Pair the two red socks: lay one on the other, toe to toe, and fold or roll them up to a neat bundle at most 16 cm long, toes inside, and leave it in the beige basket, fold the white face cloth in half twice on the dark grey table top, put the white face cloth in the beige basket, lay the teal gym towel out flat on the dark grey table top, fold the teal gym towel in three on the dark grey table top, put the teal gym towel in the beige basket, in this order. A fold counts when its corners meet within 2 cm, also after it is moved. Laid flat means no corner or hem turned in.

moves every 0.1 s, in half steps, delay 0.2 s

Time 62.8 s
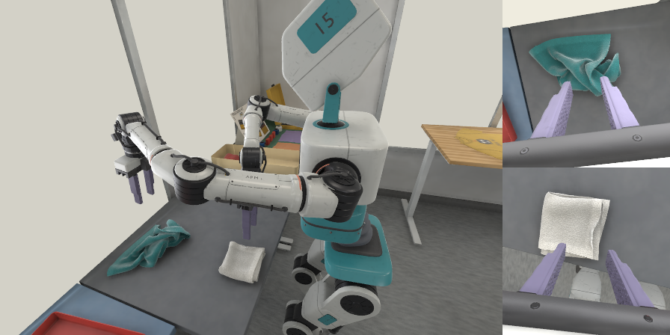C528 R494638399492599493529509595062e507553477 L405608414483598508536499593044e470560358

hold
hold
hold
R498526501496498500500
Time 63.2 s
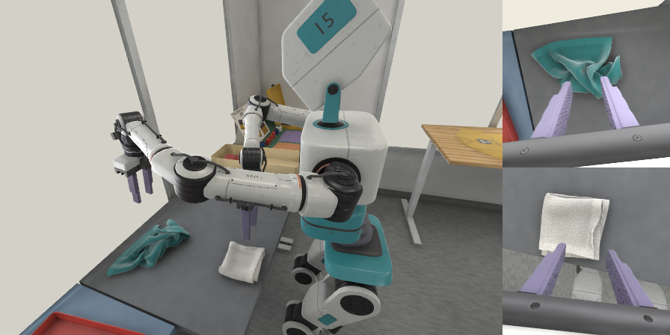C528 R494638398492599493530509595062e507553476 L404608414482598507536500593044e470560359

R494552502491498499500
R491568506489500498500
R491574506489500498500
R495576504489500498500
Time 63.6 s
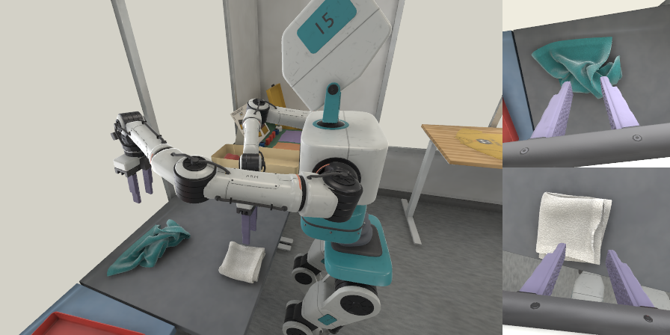C528 R493645399493599489529513595062e506556478 L404608414481598507536500593044e470560359

R495570504491500499500
R497556503
R498538501496500501484
R498520494494500502500
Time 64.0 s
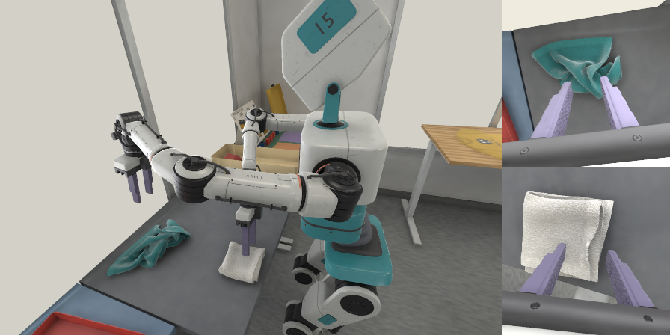C528 R492661400494598482529519594062e504567482 L404608414481598507536500593044e470560359

R496506491491500504469
R494502485488500503500
R496502484488500503490
R497502486489500504490
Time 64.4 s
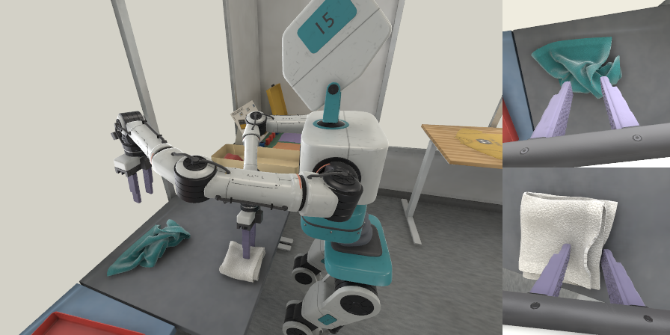C528 R491664399492597477529524593038e504570483 L404608414481598507536500593044e470560359

R497502486489500504490
R495500487489500504490
R495502487488500503490
R497502493494500500490
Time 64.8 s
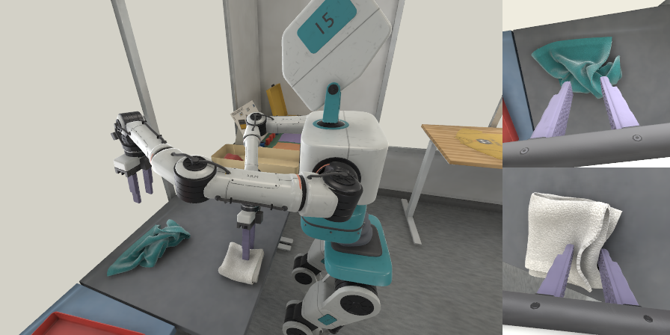C528 R491664396490594469528533590033e505572486 L404608414481598507536500593044e470560359

R499502496498500501490
R499502498500500500490
R500502500500500500490
R500502500500500500490
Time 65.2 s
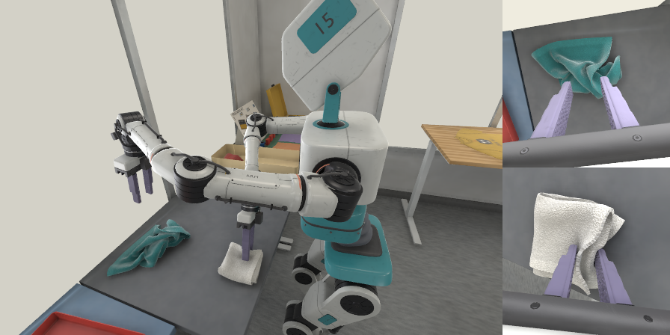C528 R490664394489593464527537589029e505574488 L404608414481598507536500593044e470560359

R501502502502500499492
R501502502502500499492
R500502500500502500490
R501502502500502500492
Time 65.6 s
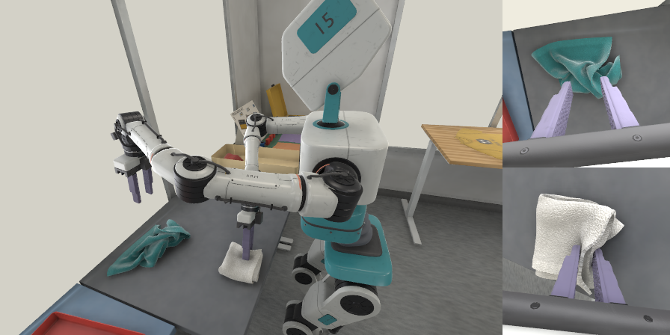C528 R490664394489593464527537589019e505574488 L404608414481598507536500593044e470560359

R501504502502500499494
R499504503502500499494
R501504502502500499493
R501504502502500499494
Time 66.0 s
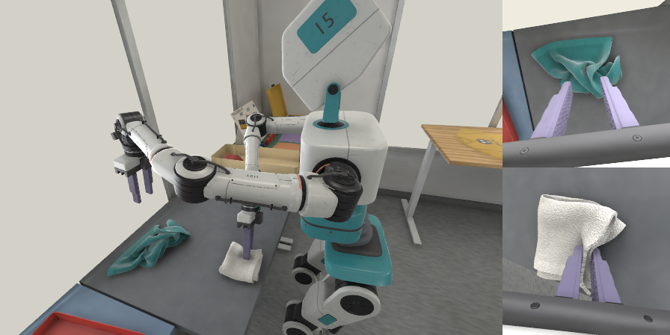C528 R490664394489593464527538589013e505574488 L404608414481598507536500593044e470560359

R499504503502500499494
R499504503502500499494
hold
hold
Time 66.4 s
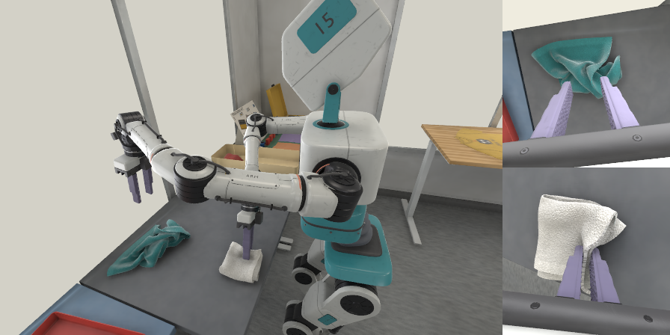C528 R490664394489593464527537589011e505574487 L404608414481598507536500593044e470560359

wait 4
R496478491
R492450480504500499500
R489428472504502499500
R491416478504504499500
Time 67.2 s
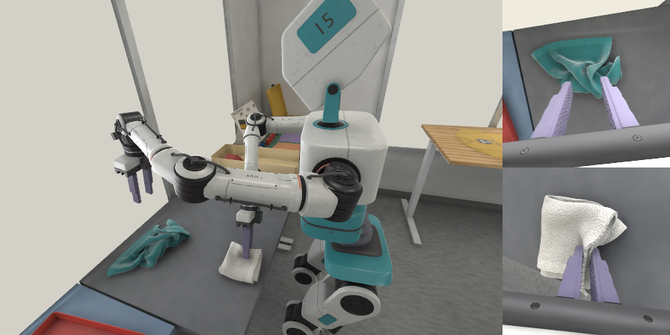C528 R489661392489593465528537589011e505573487 L404608414481598507536500593044e470560359

R493408503506510498500e507438495
R497406531506516498500
R503414563506522498500
R508426587506526498500
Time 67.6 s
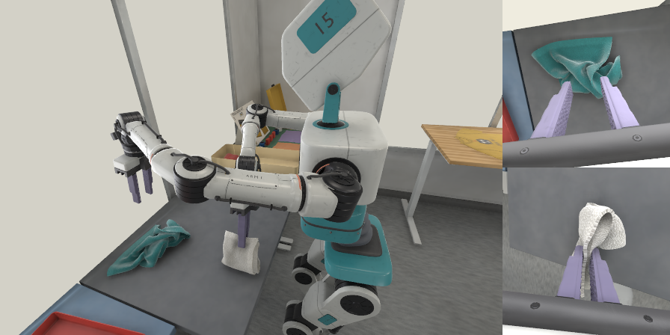C528 R488642391489595469533533589011e505563483 L404608414481598507536500593044e470560359

R509436600505528496500
R508444604507530495500
R510456612505532496500
R512468618503534497500
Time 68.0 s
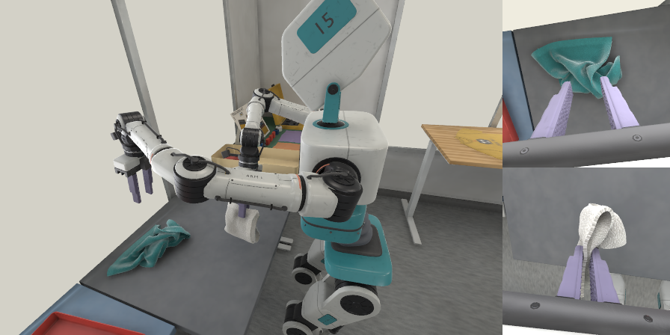C528 R489626410484596475549529582011e512550497 L404608414481598507536500593044e470560359

R511482622503534497500
R512492624503534497500
R511496627501534497500e582504588
R511498627499534498500e592506582
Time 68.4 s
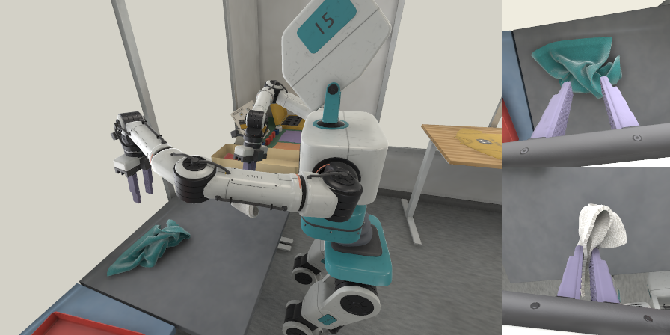C528 R492620435481596481568527568011e524546517 L404608414481598507536500593044e470560359

R511498627501536497500e594516575
R513498626502536499500e594526564
R510498625502534499500e597528556
R511498627502534499500e597532546
